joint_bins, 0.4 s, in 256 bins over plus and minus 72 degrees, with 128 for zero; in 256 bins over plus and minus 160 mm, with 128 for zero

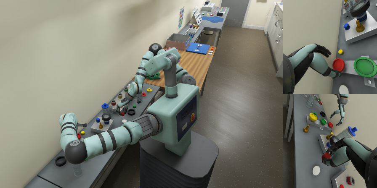R joints 129 40 -115 127 57 -38 99, 391 37 912, 0 0 -100, 59 81 0, 17, tips 13 22 104, 18 52 106, 3 52 105. L joints 56 91 -53 109 107 -48 7, 510 326 890, 0 0 -100, -80 59 0, 62, tips 13 -2 104, 18 -77 105, 3 -77 105. Torso joints 193. Base. Camera -326 794 1764, 49 -67 -56, -80 -60 2

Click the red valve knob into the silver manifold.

132 143 106 118 128 159 94 7 128 128 128 128 128 128 128 128 128 128 128 128 128 128 129 127 196 128 128 128 128 128 128 128 128 128 129 128 128 128
